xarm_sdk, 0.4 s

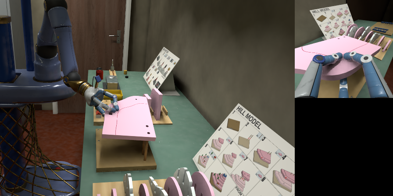R 389 -517 182, 69 -65 -31, -69 -46 -56, 15, tips 0 -12 144, 9 2 142, -22 11 147. Base. Camera 294 -1454 617, 22 90 -36, 98 -20 9
arm.set_servo_cartesian([389.4, -517.1, 181.6, -119.1, -50.0, -109.9])
arm.set_gripper_position(87)
arm.move_thumb(0.0, -12.3, 143.7)
arm.move_index(9.2, 2.4, 141.6)
arm.move_middle(-21.5, 10.8, 147.4)
base.move(0.0, 0.0, 0.0)

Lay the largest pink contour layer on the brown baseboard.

arm.set_servo_cartesian([384.8, -513.8, 153.3, -107.8, -54.1, -118.2])
arm.set_gripper_position(1)
arm.move_thumb(0.0, -5.6, 140.2)
arm.move_index(3.2, 2.4, 138.6)
arm.move_middle(-0.5, 0.8, 137.4)
base.move(0.0, 0.2, 0.0)
